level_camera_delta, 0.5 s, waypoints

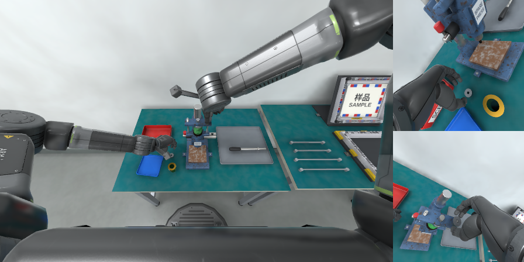R 48 383 362, 0 100 0, 23 0 97, 30, tips 15 24 124, 24 69 125, 7 69 126, -10 41 66, -21 39 60. L -145 633 351, 0 100 0, -50 0 -87, 41, tips 15 -19 125, 24 -75 125, 6 -75 125, -10 -40 66, -21 -39 59. Base. Head 0 52. Camera 1444, 0 79 61, 100 0 0

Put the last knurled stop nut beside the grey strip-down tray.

R500501500499635500501t500500500i500500500m500501500r500500500l500500500 L500500501500500500501t500499500i500501500m500500500r500500499l500500500 B500500500
